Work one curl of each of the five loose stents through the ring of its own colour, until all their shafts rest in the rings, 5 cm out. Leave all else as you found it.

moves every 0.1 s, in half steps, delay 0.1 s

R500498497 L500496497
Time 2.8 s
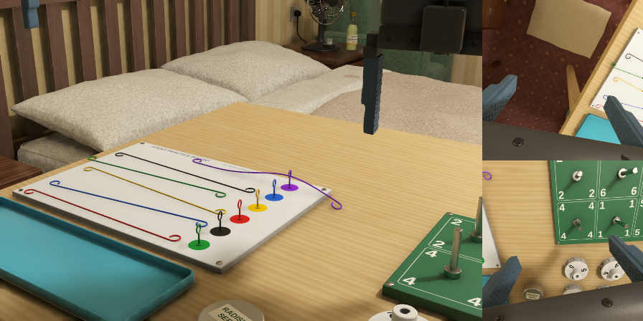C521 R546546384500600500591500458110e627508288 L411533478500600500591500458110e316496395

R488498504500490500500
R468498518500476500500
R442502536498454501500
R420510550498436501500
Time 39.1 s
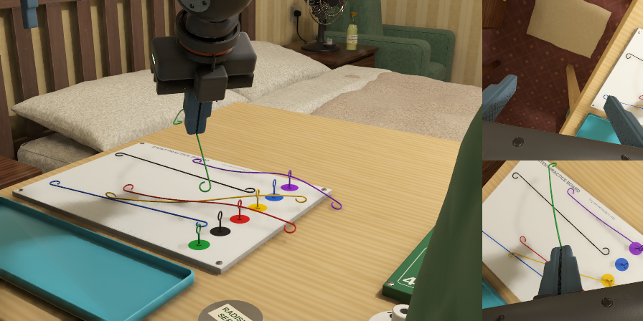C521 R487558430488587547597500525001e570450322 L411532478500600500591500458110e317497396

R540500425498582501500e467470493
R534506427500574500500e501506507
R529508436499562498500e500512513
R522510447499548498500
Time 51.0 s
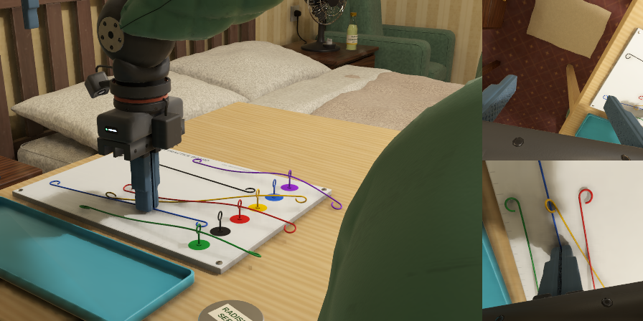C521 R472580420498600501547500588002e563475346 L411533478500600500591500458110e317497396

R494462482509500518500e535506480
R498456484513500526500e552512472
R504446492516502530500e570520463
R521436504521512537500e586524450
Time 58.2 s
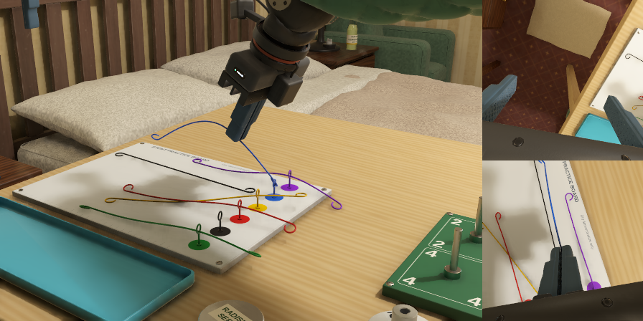C521 R498565441462588529559499581002e599496328 L411533478500600500591500458110e317497396

R482502468498446497500
R489508476494460489500
R494518482493474478500
R497524487491484466500e447468542
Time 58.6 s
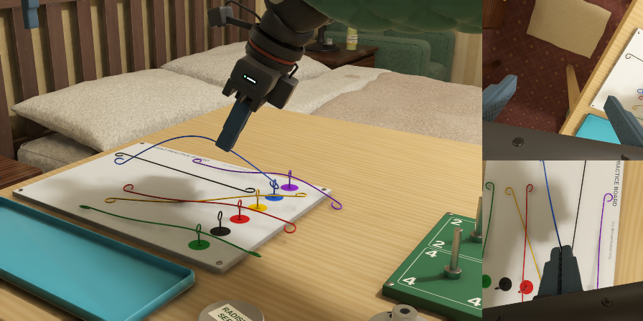C521 R495567436459591512527500596002e599505331 L411533478500600500591500458110e316497396

R505528491489494460500
R519530488489500460500
R532528482491502463500
R545522480494500469500e473478514
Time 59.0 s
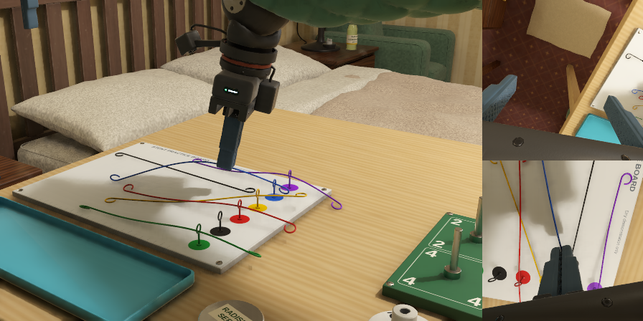C521 R497573434484599503523501597002e589496337 L411533478500600500591500458110e317497396

R551516480494500477500e483484508
R544508485496500485500
R535502490498500491500
R523500494
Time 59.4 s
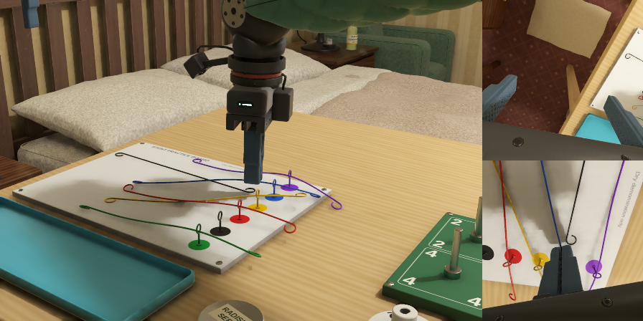C521 R506576431498600500523500597002e587491337 L411532478500600500591500458110e317497396

R512498496500500497500
R502496496
hold
hold
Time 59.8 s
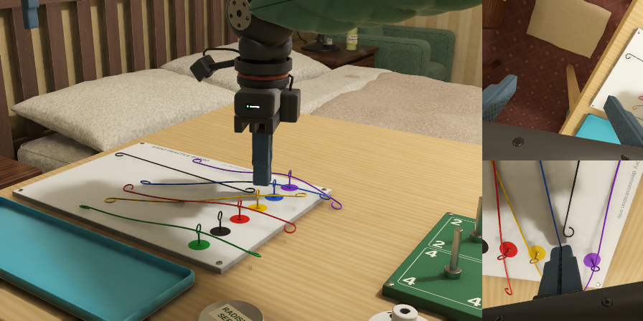C521 R508577430500600500523500597002e588491336 L411533478500600500591500458110e317497396

hold
R500498497500500500507
hold
hold
hold
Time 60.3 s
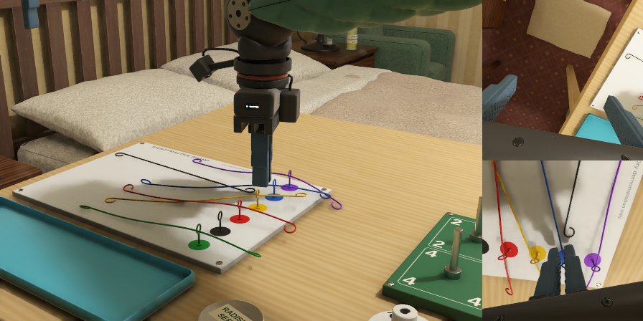C521 R508577430500600500523500597007e588491336 L411533478500600500591500458110e317497396

R502486499500502500500
R500468500500508500500
R490460516500522500500e474488515
R472474545501546502500e445492541
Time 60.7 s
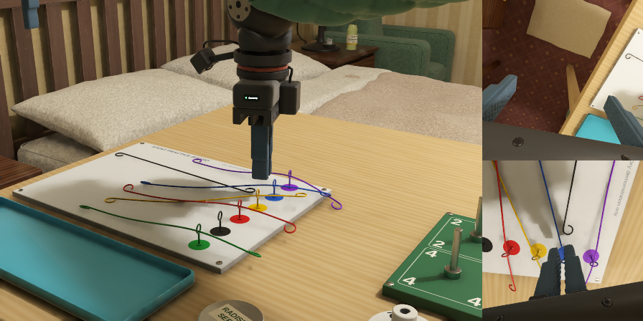C521 R507573431500600500527500596007e588490336 L411533478500600500591500458110e317497396

R460494565500556500500e429506559
R462506561500552500500e433514558
R475506540500534500500
R491502515503516500500
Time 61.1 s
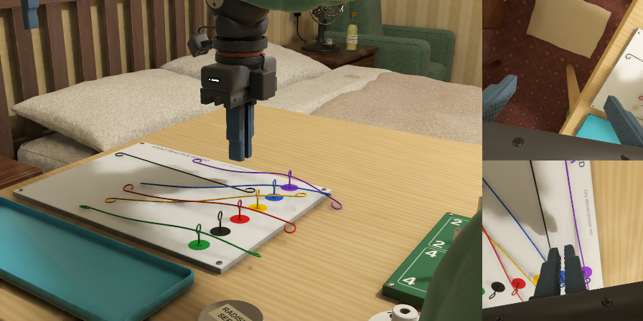C521 R500572442500600499559501581007e577488343 L411533478500600500591500458110e317497396

R500498500
L501494494
hold
R490498500
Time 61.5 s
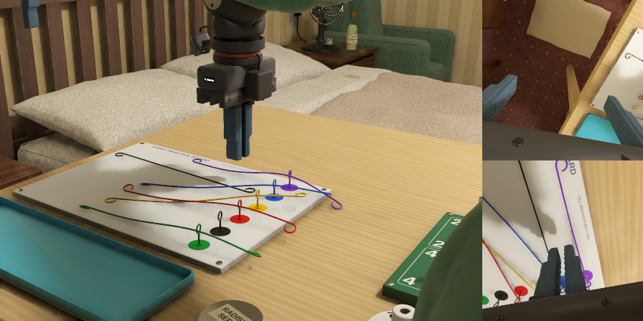C521 R500572443500600500562500579007e575488345 L411532478500600500591500458110e317497396

R474498503
R455498508
R442500510e449516538
R443506509e447514537 L500494497
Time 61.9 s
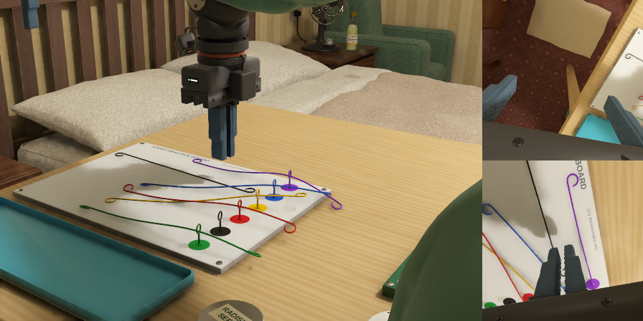C521 R493573445500600500562500579007e572488347 L411533478500600500591500458110e317497396

R461520505
R481530502
R494530499
R500522497 L502496496
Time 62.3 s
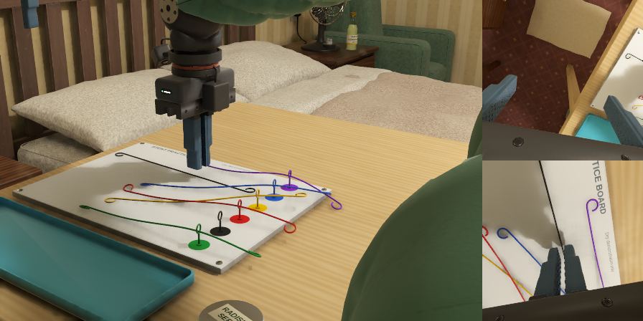C521 R486578446500600500562500579007e566490351 L411532478500600500591500458110e317497396

R500514497 L502496496
R500508497
R500504497
hold
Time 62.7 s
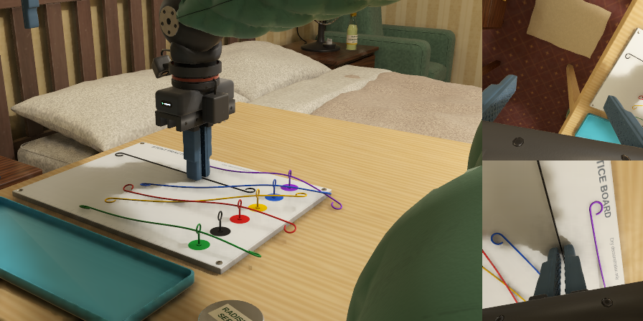C521 R486581446500600500562500579007e566492352 L411532478500600500591500458110e317497396

hold
R500500497500500500497
hold
L500496497
hold
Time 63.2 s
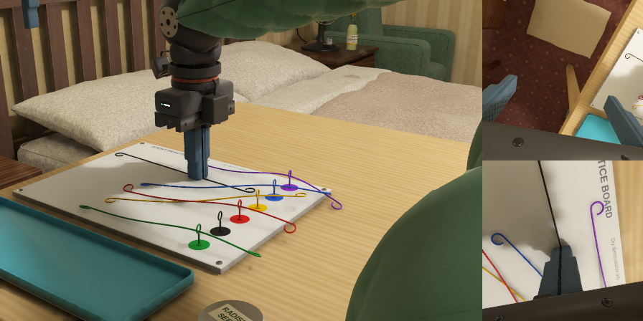C521 R486581446500600500562500579001e566493352 L411532478500600500591500458110e317497396

hold
hold
R503476498509500511500e517504492
R506454495517500522500
R509432493524500530500
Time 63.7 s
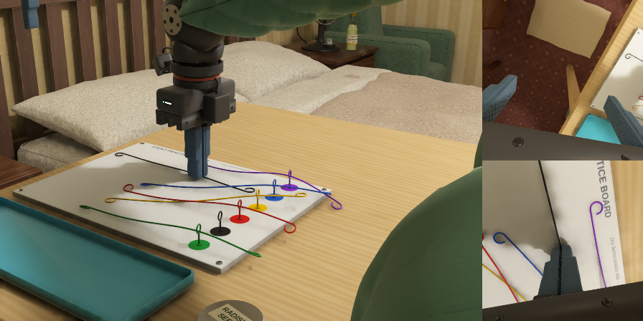C521 R486579446496600503562500579001e567492351 L411533478500600500591500458110e317497396

R509428488526498533500
R504426479526488536500e583528450 L500496497
R498430466524474537500e581544451
R492442451518458532500e571562461
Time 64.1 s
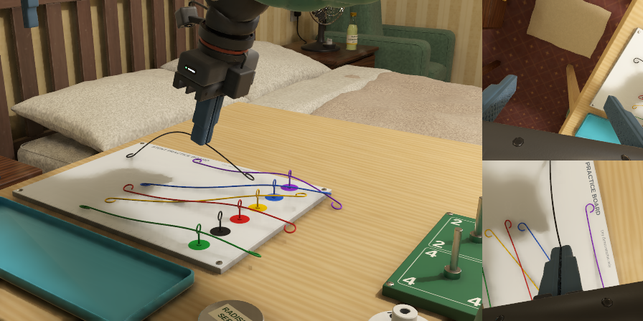C521 R487565443472594519557500582001e584493340 L411532478500600500591500458110e317497396

R487462439510446523500e553570476
R482480422506430513500e532574495
R482492410502416506500e518568504
R486498404498410501500e504564515 L499496496
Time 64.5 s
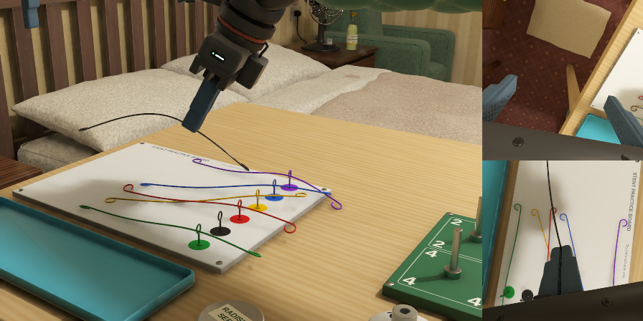C521 R484558430453588509519499598001e597503333 L411532478500600500591500458110e317497396

R493498404498410501500e496556518 L499496496
R504498402498408501500e494548518
R514498405500410500500e491538517
R519498408499408498500e490526516
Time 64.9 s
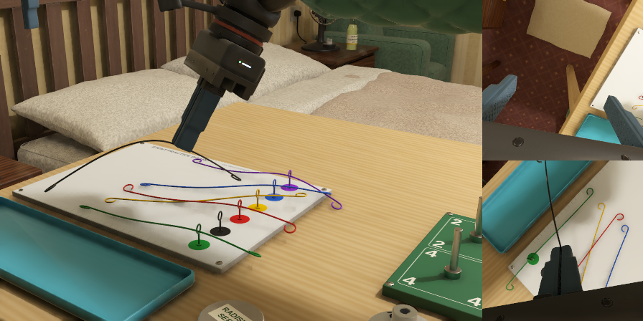C521 R484558411456587480457499590001e599512333 L411533478500600500591500458110e317497396

R524502415499410498500e486524518
R527504431497420500500e485524520
R528508445497434500500e488518514 L503496498
R523508459497448500500 Le513496507
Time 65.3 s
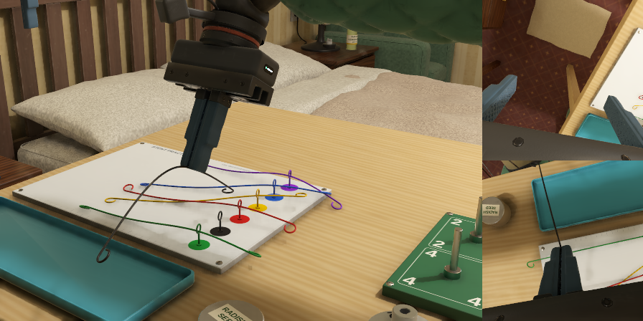C521 R489559396474588459415499552001e598516335 L411532478500600500591500458110e316497396

R518506471499462498500
R508500484500480500500 L500494497
hold
hold
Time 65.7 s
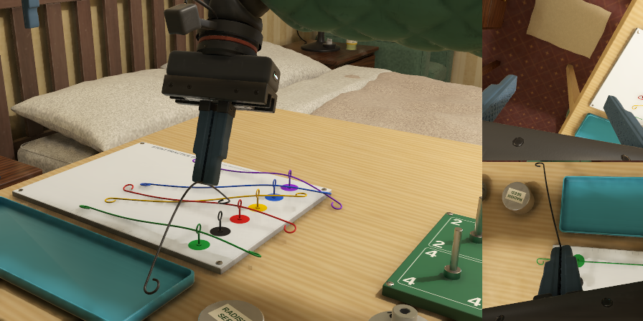C521 R492561391484587454405499532001e597517335 L411532478500600500591500458110e317496395

R500498497499500498500
hold
hold
hold
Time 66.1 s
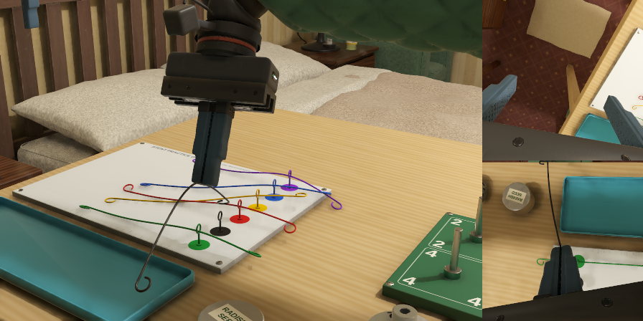C521 R492561391485587453405500532001e597517336 L411533478500600500591500458110e317497395

hold
R503498498
hold
hold
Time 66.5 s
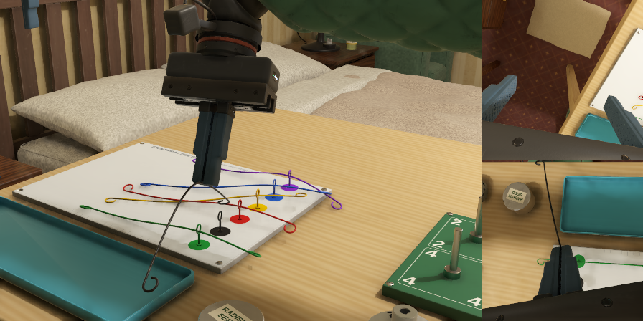C521 R492561391485587453405500532001e597517336 L411532478500600500591500458110e317497395

hold
hold
hold
hold
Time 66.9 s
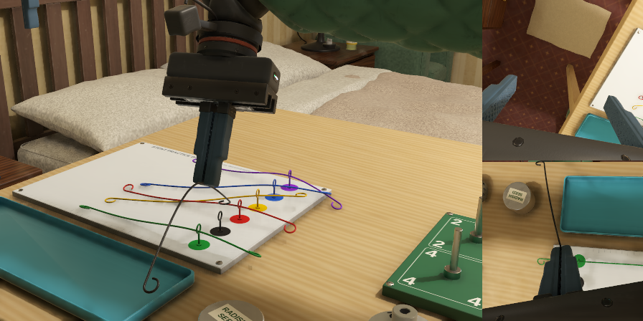C521 R492561391485587453405500532001e597517336 L411533478500600500591500458110e317497395

hold
hold
hold
hold
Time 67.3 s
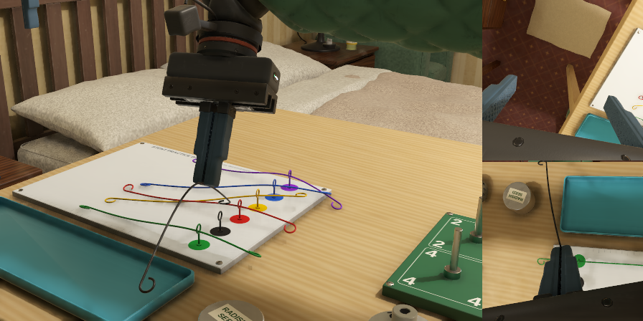C521 R492561391485587453405500532001e597517336 L411533478500600500591500458110e317497395

R502510499
R502520499503498500500
R500524497
R499518496
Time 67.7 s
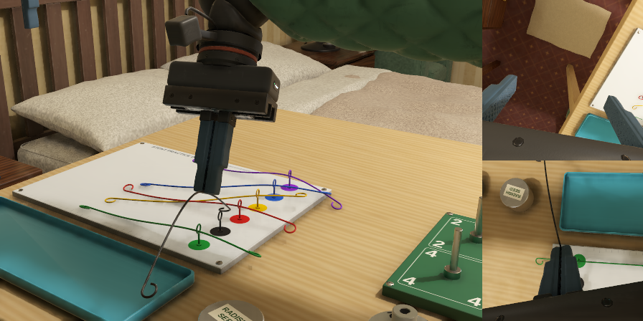C521 R492564392485588454405500531001e597519336 L411533478500600500591500458110e317497395

R495512497 L500496497
R492506496
R492498493
R495492491
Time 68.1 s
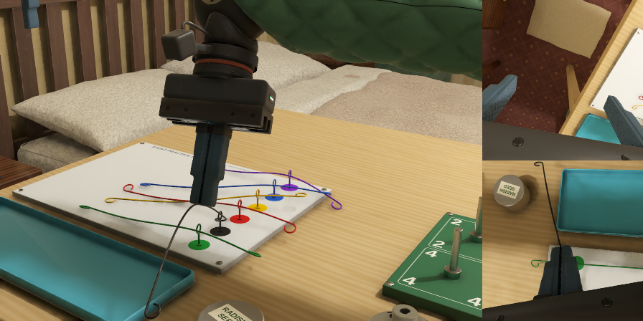C521 R491566391485588454405500531001e597521336 L411533478500600500591500458110e317497395

R500490490
R503490490
R511490489500492500500
R521492488500478500500e497498502
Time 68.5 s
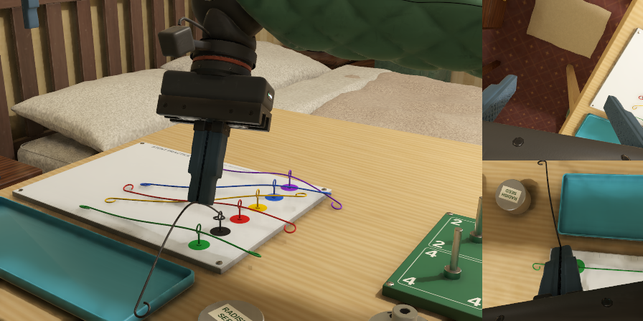C521 R491565390485588454405500531001e598521336 L411533478500600500591500458110e317497395

R532494492500460500500e489474506
R540492496500444500500e479440509
R543484507500432500500e472446517
R541480513500428500500e472476522
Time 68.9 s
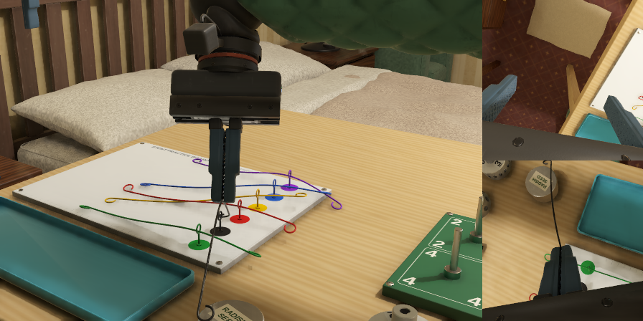C521 R498564389500588452400500500001e596514336 L411532478500600500591500458110e317497395

R526478513500440500500e471494525
R508476507500456500500
R491482495502476499500
R483492485
